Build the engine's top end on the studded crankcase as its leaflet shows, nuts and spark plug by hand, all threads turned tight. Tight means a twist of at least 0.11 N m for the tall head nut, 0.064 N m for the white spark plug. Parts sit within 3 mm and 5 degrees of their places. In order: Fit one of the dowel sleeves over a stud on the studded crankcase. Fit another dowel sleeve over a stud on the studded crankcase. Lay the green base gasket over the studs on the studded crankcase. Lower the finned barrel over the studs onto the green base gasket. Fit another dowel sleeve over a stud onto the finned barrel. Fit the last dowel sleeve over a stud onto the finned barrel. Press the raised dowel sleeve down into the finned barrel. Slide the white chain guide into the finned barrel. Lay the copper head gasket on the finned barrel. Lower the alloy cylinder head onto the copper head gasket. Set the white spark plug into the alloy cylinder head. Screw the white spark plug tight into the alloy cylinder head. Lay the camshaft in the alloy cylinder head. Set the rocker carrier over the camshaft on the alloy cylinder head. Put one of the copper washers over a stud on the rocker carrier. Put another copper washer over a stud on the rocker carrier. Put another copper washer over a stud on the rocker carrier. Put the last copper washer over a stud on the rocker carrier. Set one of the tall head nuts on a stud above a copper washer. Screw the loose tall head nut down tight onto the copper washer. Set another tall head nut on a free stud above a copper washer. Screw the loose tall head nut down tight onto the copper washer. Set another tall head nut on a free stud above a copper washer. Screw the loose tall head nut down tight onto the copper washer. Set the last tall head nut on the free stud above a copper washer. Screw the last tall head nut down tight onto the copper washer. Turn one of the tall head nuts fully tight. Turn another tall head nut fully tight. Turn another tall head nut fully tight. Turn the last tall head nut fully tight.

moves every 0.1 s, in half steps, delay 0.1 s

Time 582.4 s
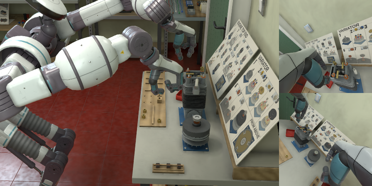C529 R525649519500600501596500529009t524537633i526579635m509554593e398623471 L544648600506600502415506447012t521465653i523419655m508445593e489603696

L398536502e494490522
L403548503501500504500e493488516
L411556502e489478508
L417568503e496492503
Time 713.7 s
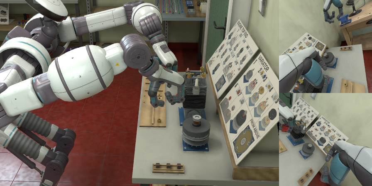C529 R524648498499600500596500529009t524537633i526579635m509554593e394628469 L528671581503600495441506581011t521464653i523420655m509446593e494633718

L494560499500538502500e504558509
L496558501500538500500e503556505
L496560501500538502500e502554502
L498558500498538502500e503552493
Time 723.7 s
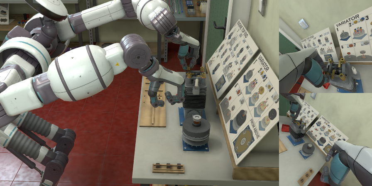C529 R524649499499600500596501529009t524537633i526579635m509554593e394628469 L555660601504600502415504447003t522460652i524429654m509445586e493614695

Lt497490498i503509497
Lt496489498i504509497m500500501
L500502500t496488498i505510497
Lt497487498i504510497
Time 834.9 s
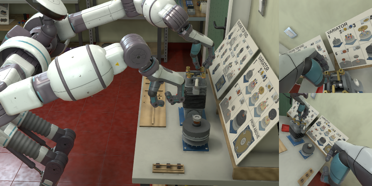C529 R524649498499600500596501529009t524537633i526579635m509554593e394628469 L569658599504600500411503455019t522461653i534422654m509422654e493614691

hold
hold
hold
L500500498502500500500t500498500i500501500m500502500
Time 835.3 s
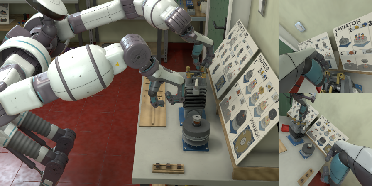C529 R524648499499600500596501529009t524537633i526579635m509554593e394628469 L569658599504600501415504447019t522461653i534422654m509422654e493613688

Lt500495500i500504500m500505500
hold
Lt500495500i500504500m500505500
L500500502t500495500i500504500m500505500
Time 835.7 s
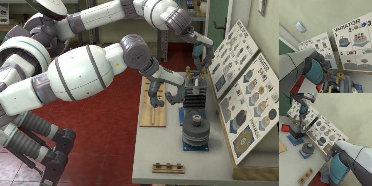C529 R524649498499600500596501529009t524537633i526579635m509554593e394628469 L569658599504600502415505447010t522457653i534426654m509427654e493613687

Li500504500m500505500
Lt499495500i500504500m500505500
Lt499500500i500504500m500505500
Li500504501
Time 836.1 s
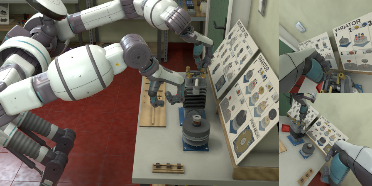C529 R524649499499600500596501529009t524537633i526579635m509554593e394628469 L569658599504600502415505447002t522453654i534431654m510431655e493613687

Li500504500
Lt500492498i499501499m499504498
hold
Lt501491498i499501499m499504498
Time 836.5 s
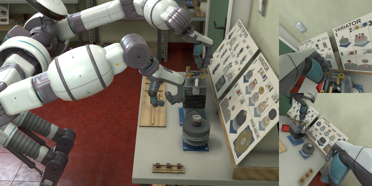C529 R524649499499600500596501529009t524537633i526579635m509554593e394628469 L569658599504600502415505447000t521452653i533433654m509434655e493613687

hold
hold
L502504500500502500500t500494498m500504498
L502504500500516500500i500502499m500505498
L502504500500532500500t501493498e500500541
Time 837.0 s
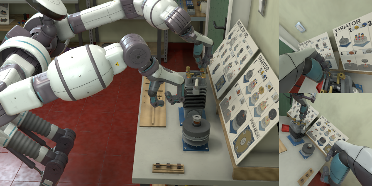C529 R524648499499600500596501529009t524537633i526579635m509554593e394628469 L569658599504600502415505448000t522448653i533434654m509434655e493613687

L502504502500538500500
L502504502500540500500t501492497i499503499m500505497
L502504502498540500500t501491497i499504499m499505497
L502504502498540500500m499506497e500510549
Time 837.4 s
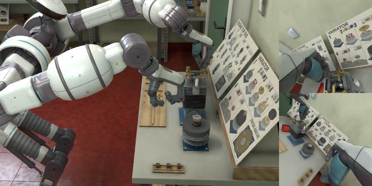C529 R524648499499600500596500529009t524537633i526579635m509554593e394627469 L569658599505600502403505475000t522446652i533434654m509436654e493614699

L500506502498540500500t501490496i499505498
L500506502500538500500t501489496i499505498
L502506502500538500500t501489496i499506498m500506497
L502504502498538500500t501488496
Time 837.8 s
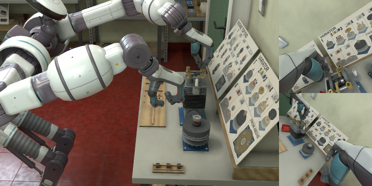C529 R524648499499600500596500529009t524537633i526579635m509554593e394627469 L569658600505600500400505500000t522446652i533434654m508436654e493616705

L502506502498524500500t501487495m499507497
Lt501486494i498507497m499507496
Lt501485494i498508497m499508496
Lt501484494
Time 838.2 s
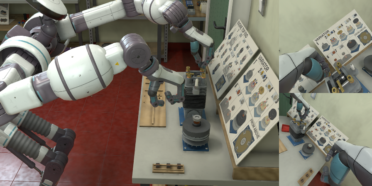C529 R524648499499600500596501529009t524537633i526579635m509554593e394627469 L569658600505600499402505517000t522445652i534434654m508437654e493619710

L502506500500504500500i498508497m499508496
L502506500500516500500t502483493e498504513
L502506502500530502500t502482492i498509496m499509495
L502506502500536502500
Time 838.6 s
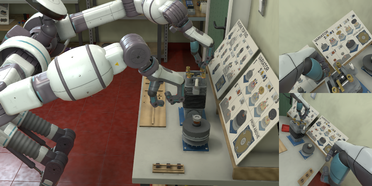C529 R524649499499600500596501529009t524537633i526579635m509554593e394628469 L569658600505600499403505525000t522445652i534434654m508437654e493620713

L505506503498538500500m500509495
L504506501498538500500e502522520
L502506502500538500500
L502506502500538500500
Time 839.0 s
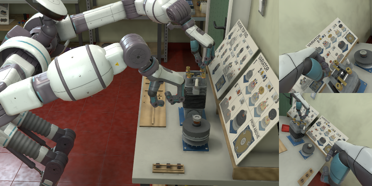C529 R524648499499600500596501529009t524537633i526579635m509554593e394628469 L569658600504600497412505548000t523444651i534434654m508437653e493623716

L502506502498538502500
L504506499498538502500
L504506499500538500500e505522497
L502506500500538500500
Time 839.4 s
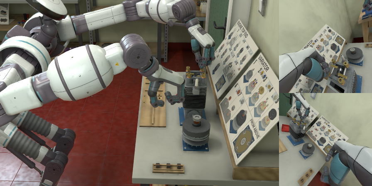C529 R524648499499600500596501529009t524537633i526579635m509554593e394627469 L569658600503600496429505570000t523444651i534434654m509438653e494629718

L502506500500538500500
L504504501500538502500
L504504499500538502500
L502504500498538502500
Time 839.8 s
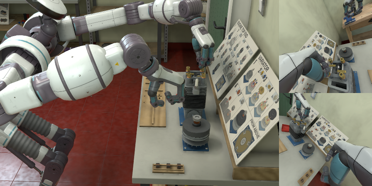C529 R524649499499600500596501529009t524537633i526579635m509554593e394627469 L570658600502600496454505589000t523444651i534434654m509438653e495635714

L502504500500538500500
L502504500500538500500e506512470
L502504500500536502500
L502504500500536502500
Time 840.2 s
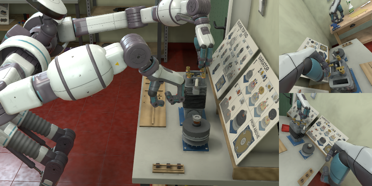C529 R524648499499600500596501529009t524537633i526579635m509554593e394627469 L570658601501600495477505597000t523444651i534434654m509438653e496637710

L502504500500538502500
L502504498500538500500
L502504498502536500500
L502504498502522502500
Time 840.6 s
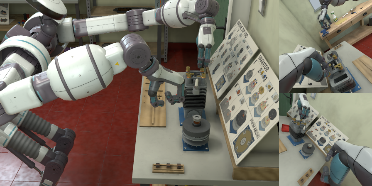C529 R524648499499600500596501529009t524537633i526579635m509554593e394627469 L570658601500600494504506600000t523444651i534434654m508438653e498639701

hold
L500504500
hold
L500500500500500500500
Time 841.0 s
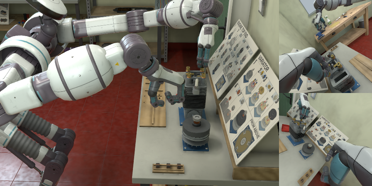C529 R524649499499600500596501529009t524537633i526579635m509554593e394627469 L570658600499600495514505599000t523444651i534434654m508438653e498638696

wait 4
Lt501488495i498506498m500504497
Lt500502499i500497500m500494500
Lt499515501i502489501m500488501
Lt499517502i502489501m500487502
Li499492501m500489502
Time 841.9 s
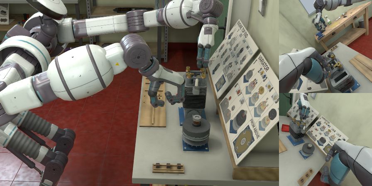C529 R524649499499600500596501529009t524537633i526579635m509554593e394627469 L570658600499600495514505599003t522452652i535428654m509430653e498638696

Lm500495501
hold
hold
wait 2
L498502500502466500500e494494552
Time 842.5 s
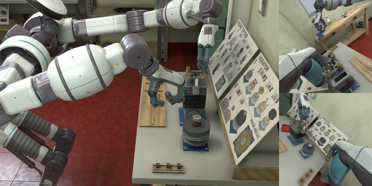C529 R524649499499600500596501529009t524537633i526579635m509554593e394627469 L570658601499600495514505599019t522462653i534423655m509422655e498638696

L496502501502430500500
L493500506498418498500e486478601
L494498501498420498500
L496500499498420498500
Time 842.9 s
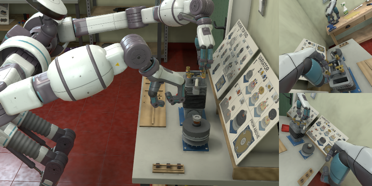C529 R524649499499600500596501529009t524537633i526579635m509554593e394628469 L570659601501600497467503594019t522462653i534423655m509422655e495633714

L497498495498422498500
L497500496498422498500e483434516
L497498496500420498500
L497498496500418498500e488430472
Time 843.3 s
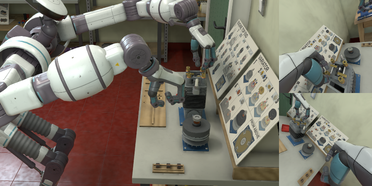C529 R524649498499600500596501528009t524537633i526579635m509554593e394627469 L569659600502600497425503566019t522462653i534423655m509422655e493625718

L497502495500414498500
L501498496502408498500
L501500494504402497500e497452403
L501500494504398497500
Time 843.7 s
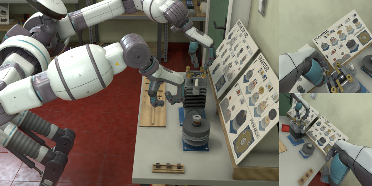C529 R524649499499600500596501529009t524537633i526579635m509554593e394627469 L569658600503600498400503509019t522462653i534423655m509422655e491613709

L499496494504406499500
L499498496504440499500e496488419
hold
hold
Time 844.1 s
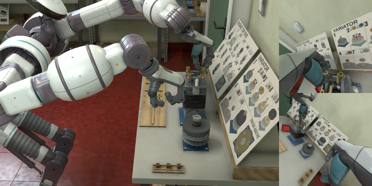C529 R524649498499600500596501529009t524537633i526579635m509554593e394627469 L569659599504600501415504448019t522462653i534423655m509422655e491608687

L500498502502500500500
hold
L500498498
hold
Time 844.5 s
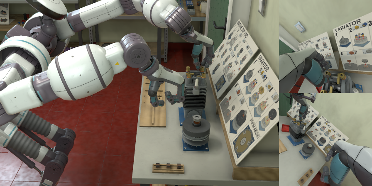C529 R524648499499600500596501529009t524537633i526579635m509554593e394627469 L569658599504600502415504447019t522462653i534423655m509422655e491607687

L500496500
L500498502
hold
hold
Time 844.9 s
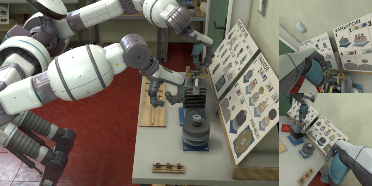C529 R524649499499600500596501529009t524537633i526579635m509554593e394627469 L569658599504600502415504448019t522462653i534423655m509422655e490607687

Lt500498500i500503500m500502500
Lt500495500i500506500m500506500
Li500506500
Lt500495500i500507500m500506500
Lt500496500i500507500m500506500
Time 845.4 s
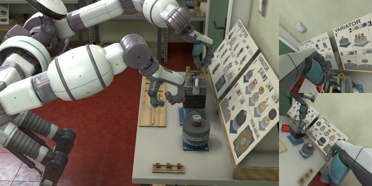C529 R524649499499600500596501529009t524537633i526579635m509554593e394627469 L569658599504600502415504448010t522458653i534428655m509427655e490607687

Lt499496500i500507499m500506499
Lt499496500m500505499
Lt500495500
Lt500495500
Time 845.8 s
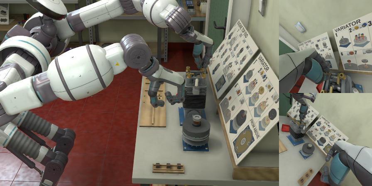C529 R524649499499600500596501529009t524537633i526579635m509554593e394627469 L569658599504600502415504448000t521453653i534435655m509434654e490607687

Lt501494498i499503499m500503499
Lt501493497m500504498
Lt501493497i499504499m500505498
Lt501493498
L500500498500502500500t501492497m499505498
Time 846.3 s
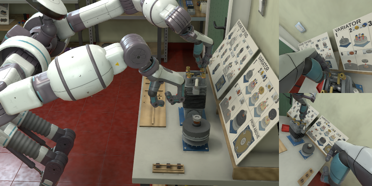C529 R524649499499600500596501529009t524537633i526579635m509554593e394627469 L569658600504600502415504447000t522449652i533436654m509435654e490607687

L500500498500516500500t501491497i499504498
L500500500500530500500t501490497i499505498m499505498
L500502500500538500500t501490497m500506498
L500502502498540500500t501492498i499504499m500504498
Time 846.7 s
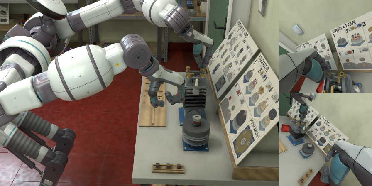C529 R524649499499600500596501529009t524537633i526579635m509554593e394627469 L569658599504600502410505458000t521448652i534437654m508437654e491608691

L500502502498540500500t501492497e500506551
L502502502498538500500t501490496i498505498m500504497
L500500502500538500500t501488495i498506497m500505497
L500502502500540500500t502485495i498507497m499506497
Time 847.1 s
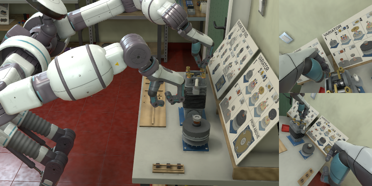C529 R524648499499600500596500529009t524537633i526579635m509554593e394627469 L569658600505600501401505486000t521448652i534437654m509437654e491609701

L502502502498540500500t502484494i498509497m499507497e500514541
L502502502498536502500t502484494i498510497
L500502500498522502500t502483493i498509496m499508496
L500502500498508500500t502484494i498508496m499507496
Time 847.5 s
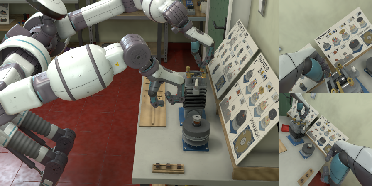C529 R524648499499600500596500529009t524537633i526579635m509554593e394627469 L569658600504600500401504514000t522447652i534438655m509438654e491612709

Lt502485495i498506497m499506497
Lt501490496i498504498m500504498
L502500500500502500500t502487495i498506497m500506497
L502500500500514500500t502485494i497508497
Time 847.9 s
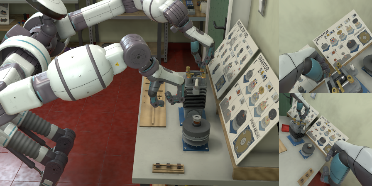C529 R524649499499600500596501529009t524537633i526579635m509554593e394627469 L569658600504600499402504518000t521447652i534437654m508438654e491613710

L502502500500528500500t502483494m499507496
L500502502500536500500t502482493i497509497m499508496
L500502502498538500500t502480492i498510496m499508496e501520526
L502502502498538502500t502482493
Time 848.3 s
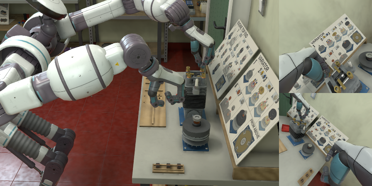C529 R524649499499600500596501529009t524537633i526579635m509554593e394627469 L569658600504600499408505538000t521447652i533437655m509438653e491617715

L502502500500538502500t502484493i498508496m499507496
L502502500500536500500
L502502502498536500500t502482492i497509496
L502502502498538500500t502480492m498508496
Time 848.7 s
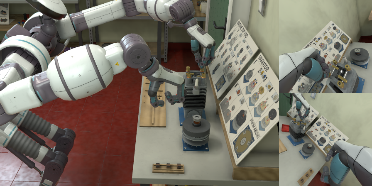C529 R524649499499600500596501529009t524537633i526579635m509554593e394627469 L569657600504600498422504562000t522447652i533437654m509438653e492623718

L502502502498538502500e504524501
L502502500500536502500
L500500500500536500500
L500500500500538500500
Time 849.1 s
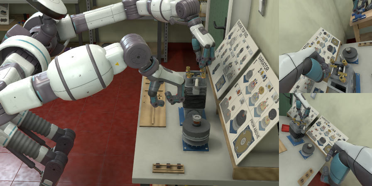C529 R524649499499600500596501529009t524537633i526579635m509554593e394627469 L570658600503600497442504581000t521446652i533437654m507438653e494628717

L502502502500538502500
L502500500500536502500
L502500500500536502500i497512495m500509495
L500500500500538500500i497510495e508514470
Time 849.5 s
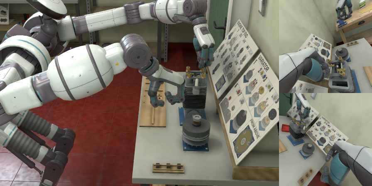C529 R524649499499600500596501529009t524537633i526579635m509554593e394627469 L570658600501600496463504593000t521446652i533437654m507438653e495632713

L500502500500538500500
L502500500500536502500i498510496
L502500500500536502500
L502500500500536500500
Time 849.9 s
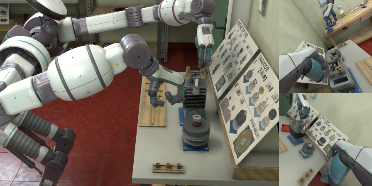C529 R524648499499600500596501529009t524537633i526579635m509554593e394627469 L570658600500600495491505599000t521446652i533436654m508438653e497635706

L502500500500534500500i497510496e503492454
L500500498502522502500
hold
Lm500508496
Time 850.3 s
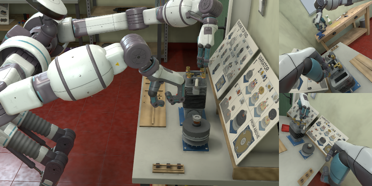C529 R524649499499600500596501529009t524537633i526579635m509554593e394627469 L570658600499600495514505599000t521446652i534437654m508438653e497635698

hold
hold
Lt501489495i498504497m499503497
Lt500504499i500493500m500493500
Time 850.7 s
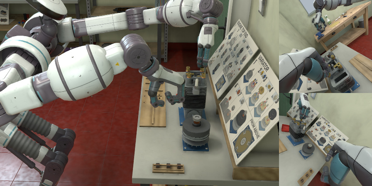C529 R524649499499600500596501529009t524537633i526579635m509554593e394627469 L570658600499600496514504599000t522446652i534437654m509438653e497635697

Lt500514501i501489501m500488501
Lt500515502i501488501m500487502
Li500492500m500490501
hold
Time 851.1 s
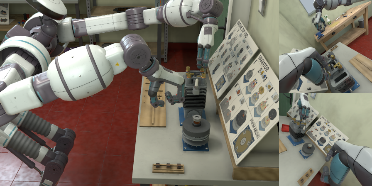C529 R524649499499600500596501529009t524537633i526579635m509554593e394627469 L570658600499600496514504599013t522458653i534425655m509425654e497635697

Lm500499500
hold
hold
L500500502500464500500e493490555
L499500504500430498500
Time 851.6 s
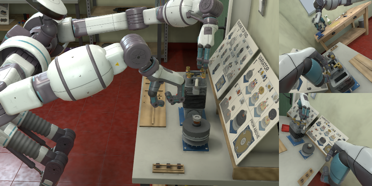C529 R524649499499600500596501529009t524537633i526579635m509554593e394627469 L570658600499600496514504599018t522461653i534423654m509423654e497635697

L495496507500418498500
Re498500500 L495500503498422498500e480462573
L495500497498424498500
L497502495498424498500
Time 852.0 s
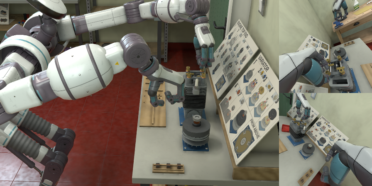C529 R524649499499600500596501529009t524537633i526579635m509554593e394626469 L570657601501600497454503589018t522461653i534423654m509423654e493626716

L497500495497424496500e480436514
L498500498499424496500e486442493
L497498496500418498500e501488475
L497500495500412498500e516518450
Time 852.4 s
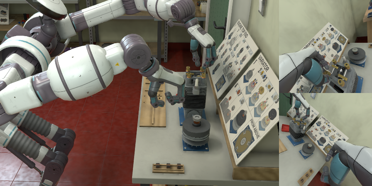C529 R524649499499600500596501529009t524537633i526579635m509554593e394627469 L569658600503600497418504557018t522461653i534423654m509423654e491616717

L501504494502406498500
L501500494502402500500
L498498492504400499500e497456386
L498498492504402499500e493458375
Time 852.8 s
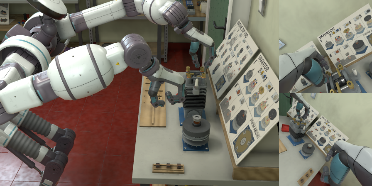C529 R524649499499600500596501529009t524537633i526579635m509554593e394626469 L569658600503600498400503492018t522461653i534423654m509423654e493616704

L501496494505436497500
L502500498505474497500
hold
hold
